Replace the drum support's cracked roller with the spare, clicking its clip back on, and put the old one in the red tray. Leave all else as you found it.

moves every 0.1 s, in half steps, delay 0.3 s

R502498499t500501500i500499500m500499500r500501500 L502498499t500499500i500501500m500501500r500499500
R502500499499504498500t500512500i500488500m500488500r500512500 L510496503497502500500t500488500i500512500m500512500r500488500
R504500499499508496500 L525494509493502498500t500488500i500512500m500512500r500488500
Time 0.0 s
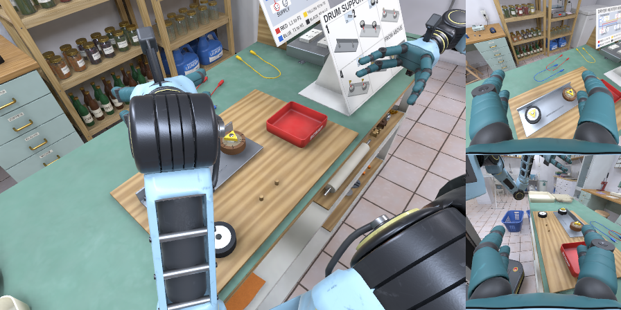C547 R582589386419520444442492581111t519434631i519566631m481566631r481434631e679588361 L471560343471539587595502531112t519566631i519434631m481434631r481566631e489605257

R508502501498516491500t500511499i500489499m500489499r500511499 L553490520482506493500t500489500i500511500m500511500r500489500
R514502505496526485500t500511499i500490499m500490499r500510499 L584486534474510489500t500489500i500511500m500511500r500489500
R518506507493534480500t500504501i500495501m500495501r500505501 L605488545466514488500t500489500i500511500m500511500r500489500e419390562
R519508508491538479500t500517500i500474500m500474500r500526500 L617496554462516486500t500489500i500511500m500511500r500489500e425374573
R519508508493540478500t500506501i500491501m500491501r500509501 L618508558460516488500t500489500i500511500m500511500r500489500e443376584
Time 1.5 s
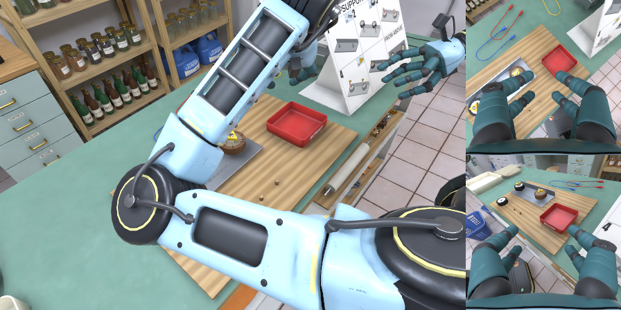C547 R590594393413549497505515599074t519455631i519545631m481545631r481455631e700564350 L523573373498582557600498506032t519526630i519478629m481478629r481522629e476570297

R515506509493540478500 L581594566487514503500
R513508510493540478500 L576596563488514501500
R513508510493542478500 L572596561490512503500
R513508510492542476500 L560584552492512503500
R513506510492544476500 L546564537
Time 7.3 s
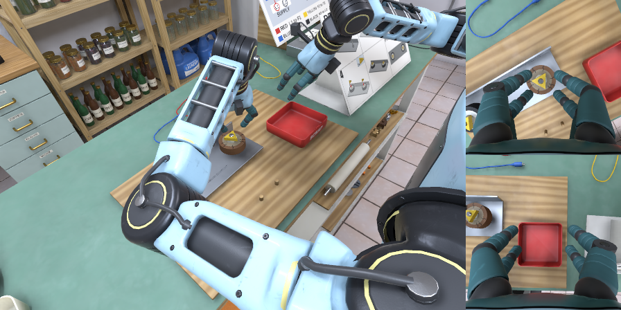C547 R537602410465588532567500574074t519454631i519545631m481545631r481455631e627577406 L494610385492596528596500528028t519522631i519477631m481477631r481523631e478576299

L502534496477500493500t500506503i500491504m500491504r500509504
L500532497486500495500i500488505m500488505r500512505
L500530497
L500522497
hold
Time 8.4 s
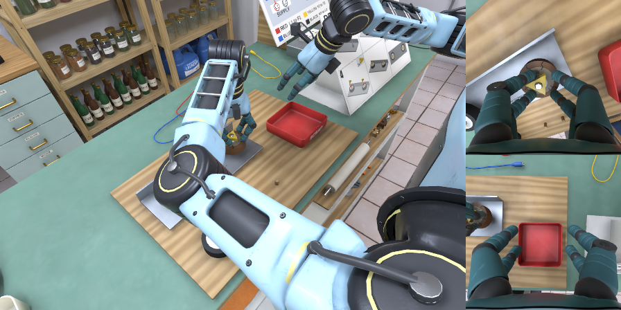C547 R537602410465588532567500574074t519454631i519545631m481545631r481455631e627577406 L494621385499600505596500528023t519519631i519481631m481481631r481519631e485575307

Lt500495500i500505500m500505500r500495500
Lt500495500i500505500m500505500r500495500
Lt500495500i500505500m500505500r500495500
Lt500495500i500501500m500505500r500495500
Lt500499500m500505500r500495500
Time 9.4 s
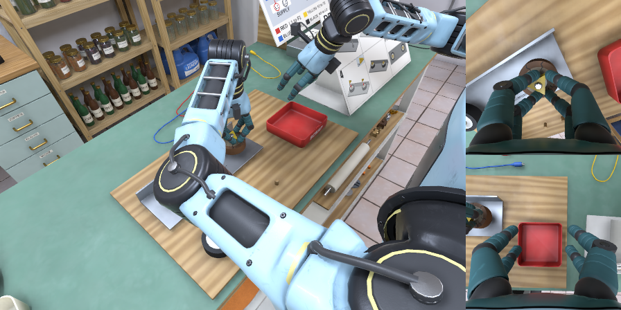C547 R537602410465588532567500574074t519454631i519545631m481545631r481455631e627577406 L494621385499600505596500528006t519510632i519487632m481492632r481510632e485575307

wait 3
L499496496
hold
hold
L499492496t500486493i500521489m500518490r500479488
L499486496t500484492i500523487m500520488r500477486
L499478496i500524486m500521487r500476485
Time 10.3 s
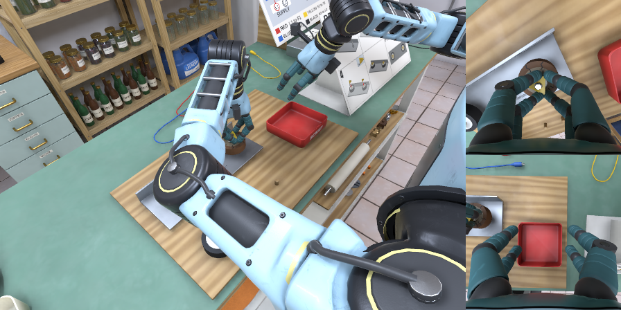C547 R537602410465588532567500574074t519454631i519545631m481545631r481455631e627577406 L494621385499600505596500528001t519508631i519490631m481494630r481508631e485575307

L499472496m500520488r500476486
L499472496
L500474497
L500480497t500490495i500517491m500512493r500483491
hold
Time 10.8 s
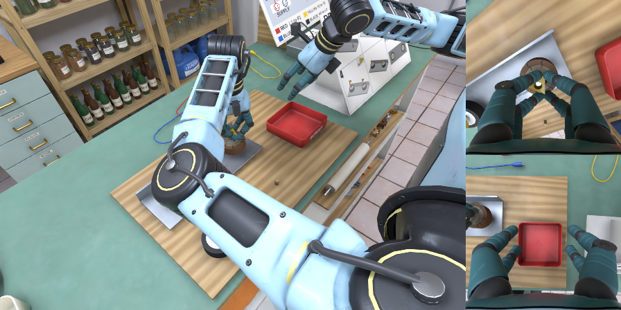C547 R537602410465588532567500574074t519454631i519545631m481545631r481455631e627577406 L494618385499600505596500528000t519507630i519491631m481495630r481507630e484573307

Li500518491
L500498497i500519491m500514493
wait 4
L502500499
hold
hold
hold
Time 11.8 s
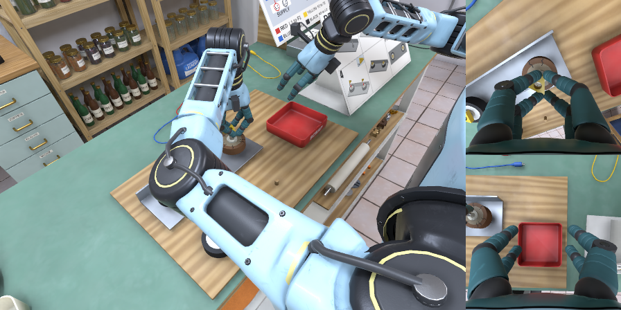C547 R537602410465588532567500574074t519454631i519545631m481545631r481455631e627577406 L494615385499600505596500528001t519507630i519490631m481494630r481507630e484572307

L493490488
L482482476
L463468455501496502500
R496498495 L443462435502492503500
R487502490500496500500 L428466419508484507500t500489495i500520490r500482491e440510422
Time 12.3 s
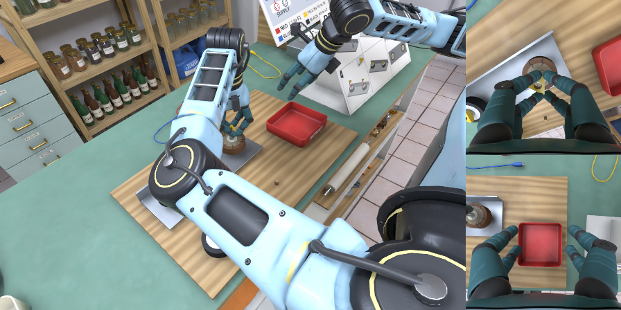C547 R537602410465588532567500574074t519454631i519545631m481545631r481455631e627577406 L494615385499600505596500528001t519507630i519490631m481494630r481507630e484572307

R471506479500492500500 L419476408512476509500t500488494i500523488m500517491r500480489e440518405
R445512464500486500500 L415486402514470512500t500486493i500525486m500519489r500477487e444520394
R421518452501480502500 L412490399514468512500t500485492i500526485m500520488r500477486
R401524443501474502500 L412492399514468512500
R391526437501470502500 L414492397515466513500
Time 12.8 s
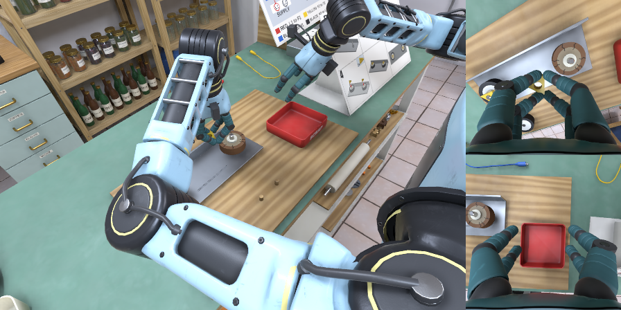C547 R534603408464588530565500576074t519454631i519545631m481545631r481455631e625578407 L481609371494599510593502538001t519507630i519490631m481495630r481507630e473573294

R388526432501470502500 L415492399515466513500
R388526432501470502500 L415492399515466513500
R390526433502470503500e403512476 L413490400515466513500
R397524438502472503500 L413492400515466513500
R417518451502478503500 L415492402515468513500
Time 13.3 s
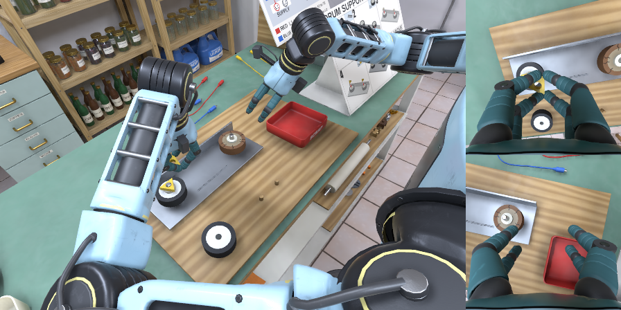C547 R510608395459588522547500588074t519454631i519545631m481545631r481455631e601586404 L460607348479596520579504561000t519506630i519490631m481495630r481507630e464575264

R442514464500484503500 L417490402515468513500t500488494i500523487m500517490r500479488
R469508479500490503500 L420490405514468512500t500486493i500526485m500519489r500477486
L426490413514470512500t500491496i500519491m500513494r500484492
L442492431510476510500
L459494450506484508500
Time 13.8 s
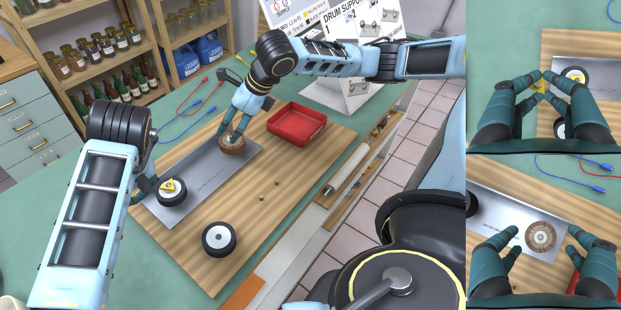C547 R494612385455588517534499594074t519454631i519545631m481545631r481455631e588587400 L443605329467591525564502577000t519506630i519490631m481495630r481507630e464572243

L478496471504490505500i500520490
hold
hold
hold
hold
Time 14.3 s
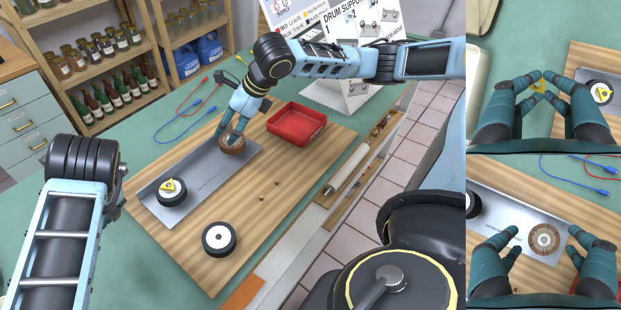C547 R493613385454588516533500595074t519454631i519545631m481545631r481455631e587588399 L432604317458587525552500586001t519507630i519490631m481494630r481507630e468567229

hold
R503498500
R504498502 L504498502
L505498504
R504498502
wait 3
R503506500499500496500
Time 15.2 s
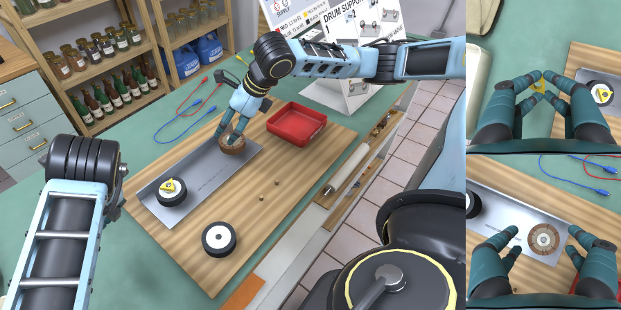C547 R493613385454588516532500595074t519454631i519545631m481545631r481455631e587588399 L432604317458587525551500586001t519507630i519490631m481494630r481507630e468567229

R503516500497500490500
R501528502494500482500
R501538502491500479500
R501544502493500480500
R503546500495500486500
R503542500
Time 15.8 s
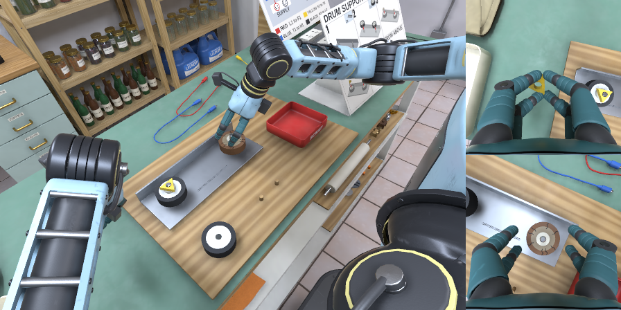C547 R493616385461591514532500595074t519454631i519545631m481545631r481455631e585588398 L432604317458587525551500586001t519507630i519490631m481494630r481507630e468567229

R504536499
R504524499
hold
hold
hold
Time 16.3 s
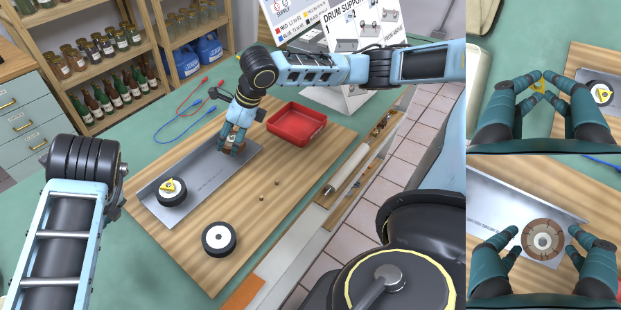C547 R493624385468594511532500595074t519454631i519545631m481545631r481455631e583589397 L432604317458587525551500586001t519507630i519490631m481494630r481507630e468567229

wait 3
R500500500t500505500i500495500m500495500r500505500
hold
Ri500495500m500495500r500505500
R500498500t500505500i500495500m500495500r500505500
Rt500505500i500495500m500495500r500505500 Lt499491496i501521489m501513493r501483491
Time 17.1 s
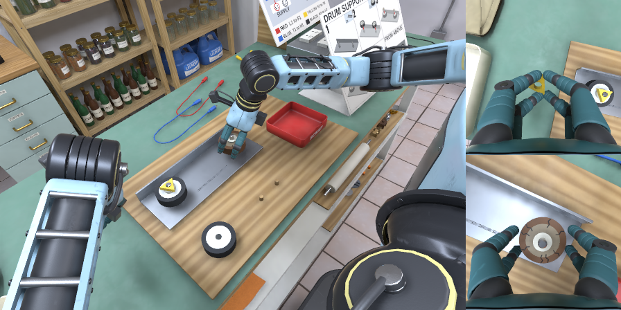C547 R493626385468594511532500595068t519458631i519542631m481542631r481458631e584590396 L432604317458587525551500586001t519507630i519490631m481494630r481507630e468567229

Rt500505500i500495500m500495500r500505500
Rt500501500i500498500m500498500r500502500
Rt500507499i500489499m500488499r500511499
Rt500513498i500479497m500478497r500521497
Rt500518497i500473495m500472495r500527495
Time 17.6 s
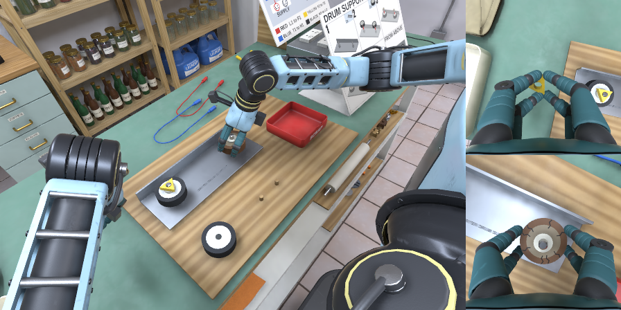C547 R493626385468594511532500595060t519462631i519539631m481539631r481461631e584590396 L432604317458587525551500586001t518507630i519490631m481494630r481507630e468567229

Rm500473494
Rt500516497
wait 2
R503484500
R503466500e493482508
R503442500
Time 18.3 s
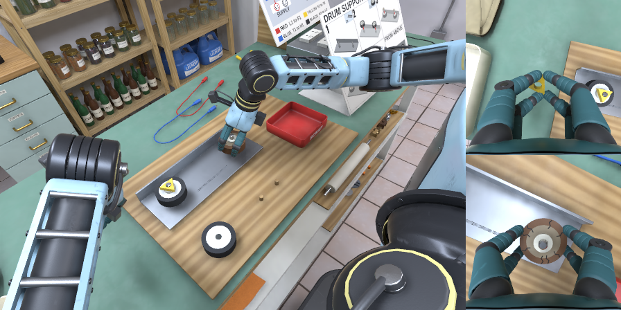C547 R493626385468594511532500595056t519464631i519536631m481537631r481463631e584590396 L432604317458587525551500586001t518507630i519490631m481494630r481507630e468567229

R506428501
R516426505500504500500
R535434513500512500500
R566458530500522500500
R594482544500530500500
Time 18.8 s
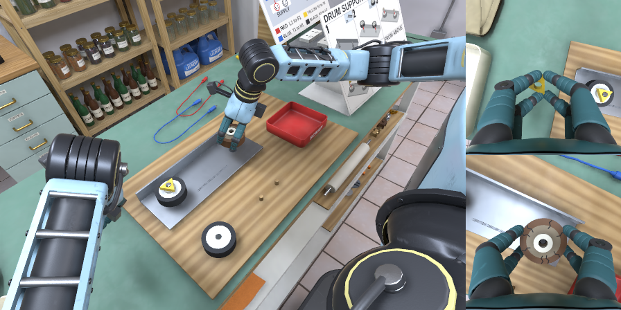C547 R493617385468594511532500595056t519464631i519536631m481537631r481463631e582586398 L432604317458587525551500586001t518507630i519490631m481494630r481507630e468567229

R616500552500536500500e593506529
R625508555500540497500e606504527
R625514555500538497500e614500521
R624520556500534497500e619496514
R619534553500526497500e626490507 L502498499
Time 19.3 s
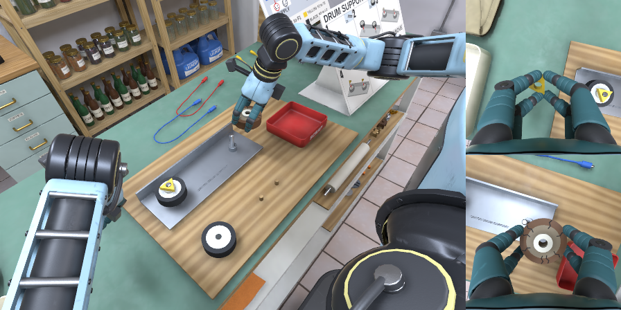C547 R506610391469594516547500588056t519464631i519536631m481537631r481463631e593586402 L432604317458587525552500586001t518507630i519490631m481494630r481507630e468567229

R611544549499516498500
R588542539
R562532525
R534518514502502499500
R515508506
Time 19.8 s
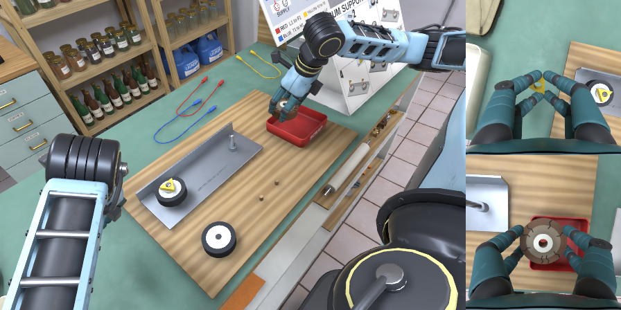C547 R534617404474594522565500576056t519464631i519536631m481537631r481463631e623583405 L432604317458587525552500586001t518507630i519490631m481494630r481507630e468566229

hold
hold
hold
R499514496
R495530494
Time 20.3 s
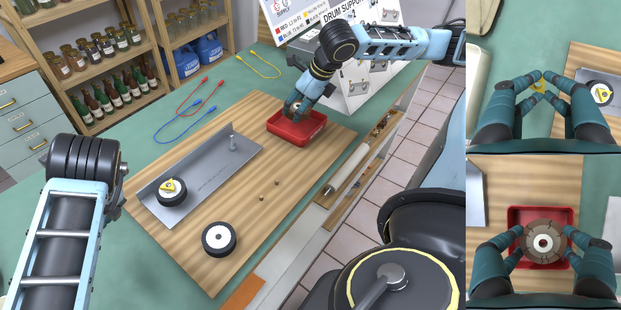C547 R539620407474594523566500575056t519464631i519536631m481537631r481463631e628582404 L432604318458587525551500586001t518507630i519490631m481494630r481507630e468567229

R495546494
R499554496
R503548498
R503534498
R502518499t499515498i501475494m501474494r501526494
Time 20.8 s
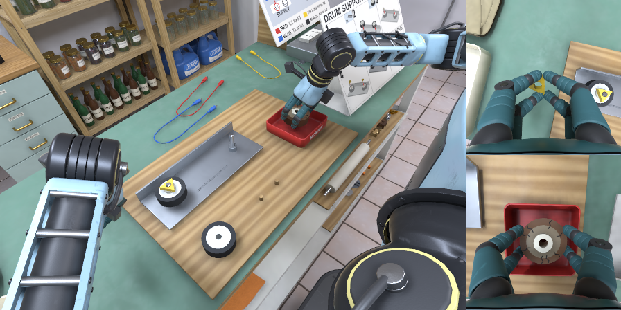C547 R538627406475594523566499575056t519464631i519536631m481537631r481463631e628585403 L432604317458587525551500586001t518507630i519490631m481494630r481507630e468566229

R502508499
Ri501475494m501474494r501525494
Ri501475494m501474494r501525494
Ri501475494m501474494r501525495
Ri501475494m501474494r501525495
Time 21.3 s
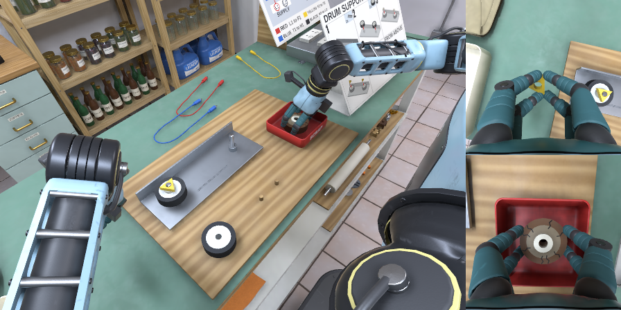C547 R539631406474594523566500575056t519464631i519536631m481537631r481463631e628586402 L432604317458587525551500586001t518507630i519490631m481494630r481507630e468566229

Rt500508499i501487498m501487498r501513498
Rt500501500i500501500m500500501r500501500
Rt500498500i500502500m500502500r500498500
Rt500496500i500503500m500504500r500496500
Rt500493500i500506500m500506500r500493500
Rt500493500i500506500m500507500r500492500
Rt499496500m500507500r500492501
Rt499499500i500501500m500506500r500493501
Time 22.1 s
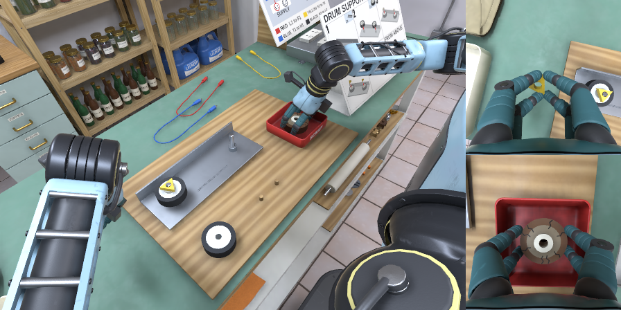C547 R539631406474594523566500575063t519460631i519540631m481540631r481461630e628586402 L432604317458587525551500586001t518507630i519490631m481494630r481507630e468567229

R502496499m500505500
R502480499
R502456499m500503500
R500426497m500499500r500501500
R492416483500494500500m500496500r500503500
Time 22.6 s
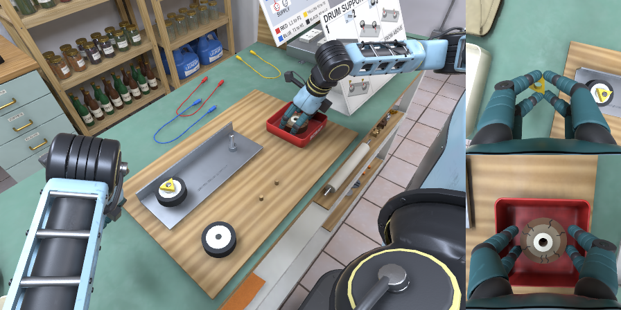C547 R539631406474594523566500575073t518455631i519544631m481546631r481455631e628586402 L432604317458587525551500586001t518507630i519490631m481494630r481507630e468567229

R480422460501488502500e461492515
R462444434501480504500r500503500e445504510
R448470409501472504500
R438488393502466506500
R434496387502464506500
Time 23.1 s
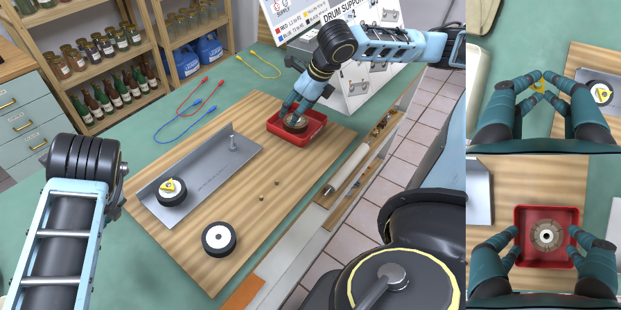C547 R536617402473594522563500578073t518455631i519544631m481545631r481455631e623584405 L432604317458587525551501586001t518507630i519490631m481494630r481507630e468567229

R434498384500464507500
R434500384500464507500 Lt501491496i499521488
R434500384500464507500e408520475
R431500384502464509500e408514472
R433498383502464509500
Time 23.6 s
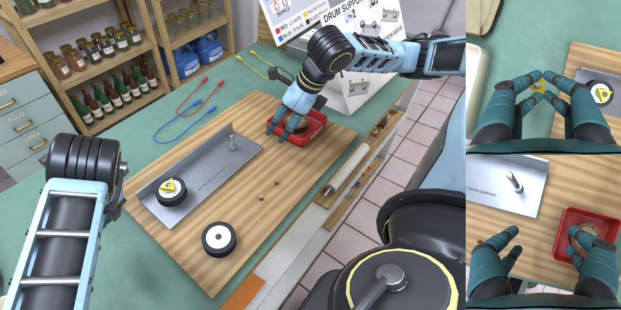C547 R524614382465592517545500589072t518455631i519544631m481545631r481456631e608589403 L432604317458587525551501586001t518507630i519490631m481494630r481507630e468567229

R434498384500464507500
R434498384500462507500
R432500386500462507500
R434502387502464509500e421496450
R434504387500466510500e426494446
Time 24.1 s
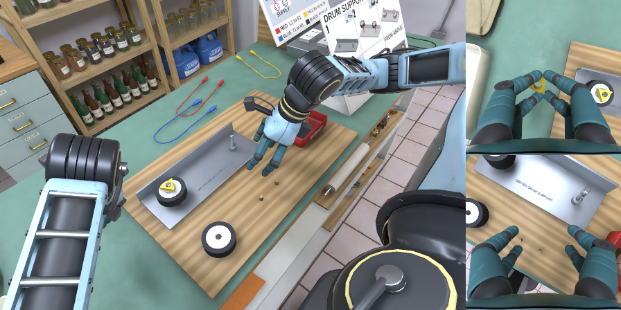C547 R509614357458590508520500598072t518455631i519544631m481545631r481456631e588593396 L432604317458587525551500586001t519507630i519490631m481494630r481507630e468567229

R438512389499472508500e431494442
R438524393499478506500
R449530411
R462530434500492503500
R478522459
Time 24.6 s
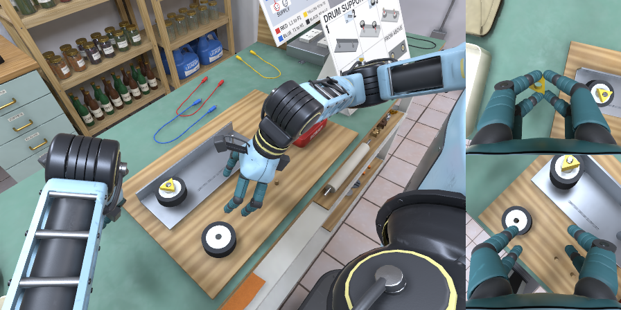C547 R493616330453588497493499600072t518455631i519544631m481545631r481456631e567592382 L432604317458587525551500586001t519507630i519490631m481494630r481507630e468567229

R490512480
hold
hold
R503500500498500501500
hold
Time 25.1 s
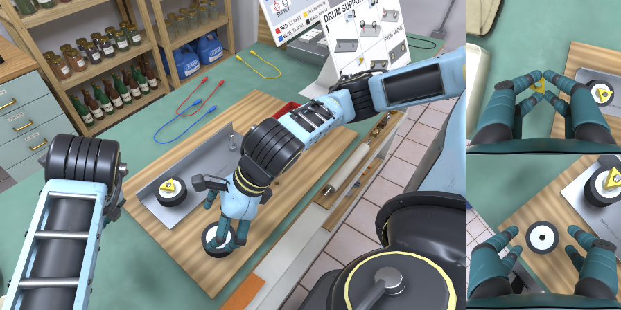C547 R486620319452588496489499599072t518455631i519544631m481545631r481456631e563593375 L432604317458587525551500586001t519507630i519490631m481494630r481507630e468567229

hold
hold
R503504500501500494500
R500510500501500489500
R499518498501500482500
R498526497503500478500
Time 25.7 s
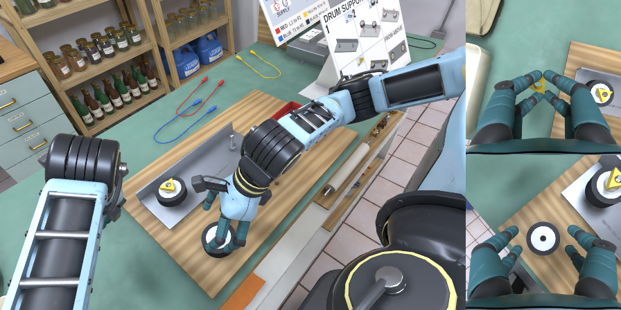C547 R486621319452588495489500599072t518455631i519544631m481545631r481456631e563593375 L432604317458587525551500586001t519507630i519490631m481494630r481507630e468567229

R499534498503500480500
R500540500502500486500
R501540502
R503536500
R503524500
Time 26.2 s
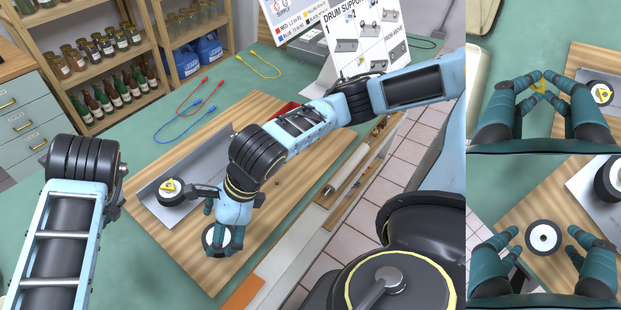C547 R485625318463593496488500599072t518455631i519544631m481545631r481456631e560592371 L432604317458587525551500586001t519507630i519490631m481494630r481507630e468567229

hold
R503502500
hold
hold
Rt500506500i500495500m500495500r500504500
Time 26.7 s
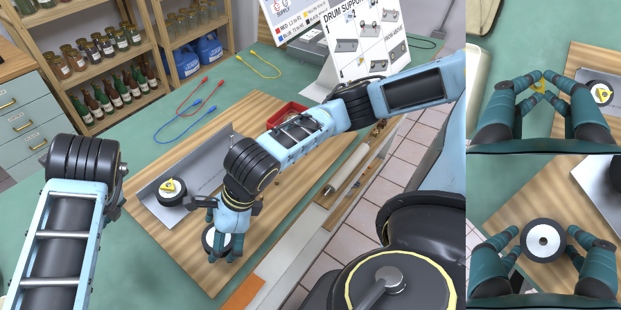C547 R485632319466594496489500599072t518455631i519544631m481545631r481456631e561594370 L432604317458587525551500586001t519507630i519490631m481494630r481507630e468567229

hold
Rt500506500i500495500m500495500
Rt500505500i500495500m500495500r500505500
Rt500501500i500495500m500495500r500505500 Li500520489m500512494
Ri500500499m500495500
Ri500501500m500495500r500505500
Rm500499500r500505500
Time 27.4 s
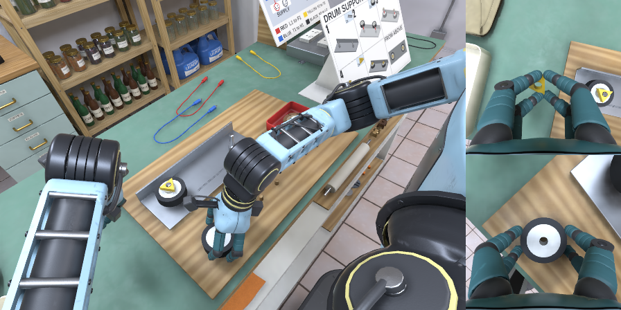C547 R485632319466594496489500599061t518461631i519539631m481540631r481459631e561594370 L432604317458587525551500586001t519507630i519490631m481494630r481507630e468567229

Rr500505500
Rt500505500i500493500m500493500r500506500
Rt500511499i500483498m500483498r500515499
Rt500517497i500474495m500473495r500524496
R503498500t500518497i500474495m500473494r500525495
R503486500e494488502
R501468502
R501438502
R502416506500502500500
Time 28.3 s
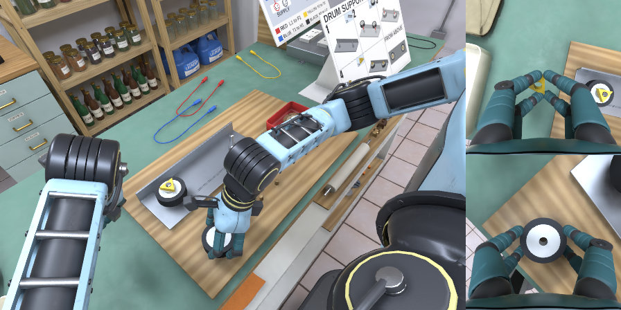C547 R485632319466594496489500599057t519463631i519537631m481537631r481463631e560594370 L432604317458587525551500586001t519507630i519490631m481494630r481507630e468567229

R506408528500506500500
R510416555500512500500
R513442589500518500500
R515468612500524500500e529490558
R516488626502528499500
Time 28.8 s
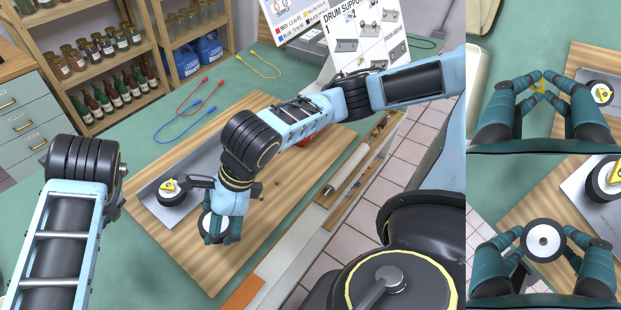C547 R485616323466594497491500600057t519463631i519537631m481537631r481463631e558588373 L432604317458587525551500586001t519507630i519490631m481494630r481507630e468566229

R518496632502528499500
R517498633502528499500
R518498632500528500500
R518498632501530502500
R518498632501528502500e548490546
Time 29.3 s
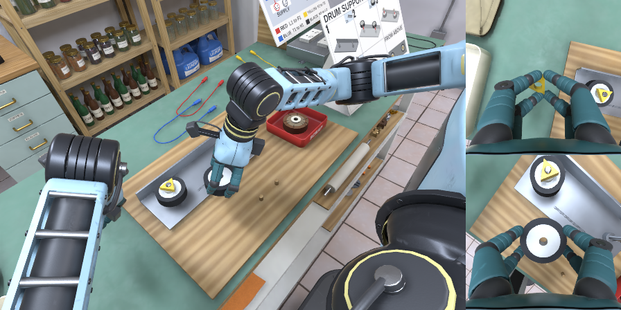C547 R488612348466594503510500599057t519463631i519537631m481537631r481463631e567588385 L432604317458587525551500586001t519507630i519490631m481494630r481507630e468567229

R519502629502526499500
R517504621502522499500
R513506596
R510508568
R508506537
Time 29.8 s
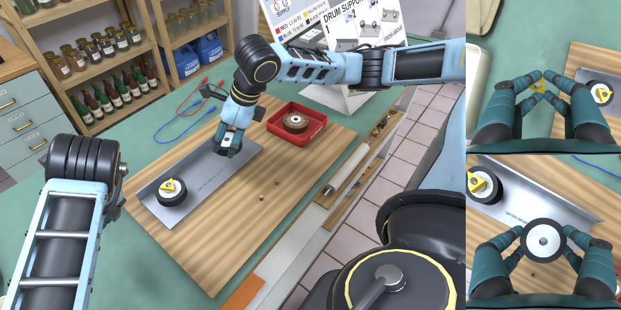C547 R492613376468594510529500596057t519463631i519537631m481537631r481463631e577587395 L432604317458587525551500586001t519507630i519490631m481494630r481507630e468567229

hold
R504500505501502502500
hold
hold
R503498500500500500500
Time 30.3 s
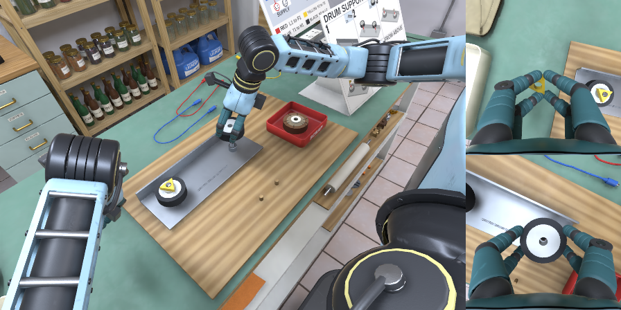C547 R493614385468594511532500595057t519463631i519537631m481537631r481463631e581587397 L432604317458587525551500586001t519507630i519490631m481494630r481507630e468567229

R504500499
R503506498
R503512498
R504514499
R504516499
R503522500
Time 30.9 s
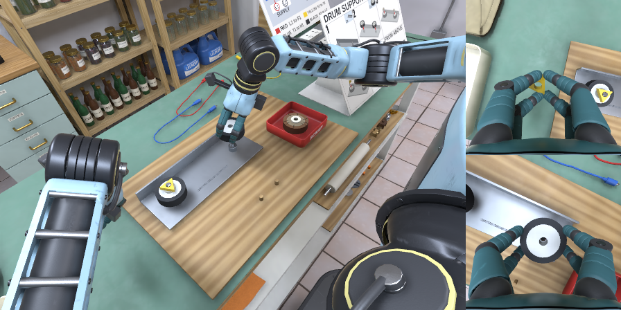C547 R493615385468594511532500595057t519463631i519537631m481537631r481463631e581587397 L432604317458587525551500586001t519507630i519490631m481494630r481507630e468567229

R503532500
R503542500
R504542499
R503534500
R503522500
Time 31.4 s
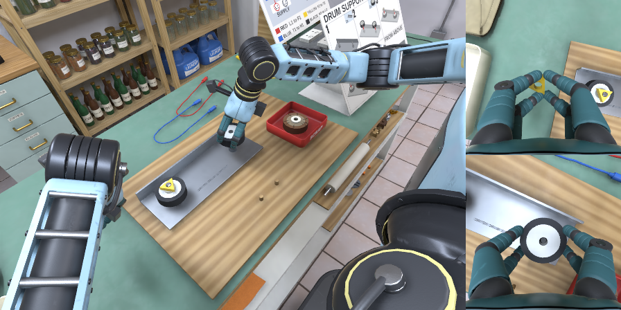C547 R493620385468594511532500595057t519463631i519537631m481537631r481463631e582589396 L432604317458587525551500586001t519507630i519490631m481494630r481507630e468567229

hold
hold
hold
hold
Rt500514498i501478496m501478496r501521496
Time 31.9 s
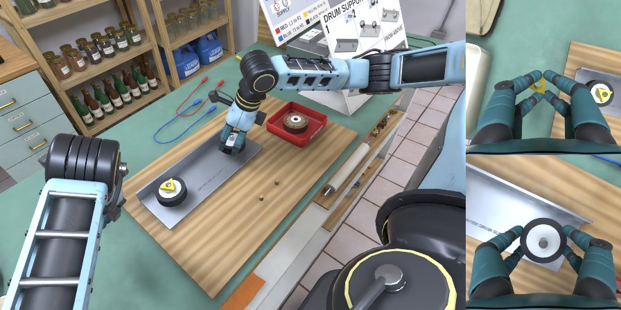C547 R493626385468594511532500595057t519463631i519537631m481537631r481463631e584591395 L432604317458587525551500586001t519507630i519490631m481494630r481507630e468567229

Rt500504502i500491501m500489501r500509501
Rt500488504i500510504m500509504r500490504
Rt500477502i500521502m500525501r500479502
Rt500474498i500525499r500476499
Rm500519498r500481498
Ri500513497m500511497r500487497
hold
